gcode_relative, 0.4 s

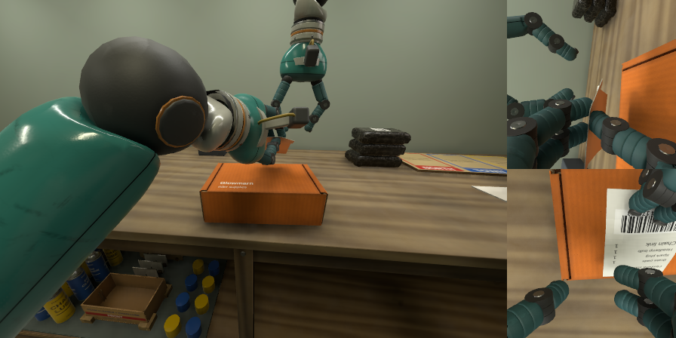R 583 -117 1003, 0 2 -100, 8 100 2, 37, tips 0 -27 145, 12 26 147, -12 27 147. L 519 -59 986, 81 -50 -29, -35 -2 -94, 0, tips 0 5 144, 12 -6 146, -12 -7 146. Base. Head -2 23. Camera 200 -4 1056, 92 -4 -38, -4 -100 0

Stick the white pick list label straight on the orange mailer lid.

T1 G91 G1 X0.7 Y41.1 Z-45.5 A0.0 B0.0 C0.0 S37.0
T2 G91 G1 X0.3 Y0.3 Z-37.1 A-0.4 B4.2 C0.0 S0.0
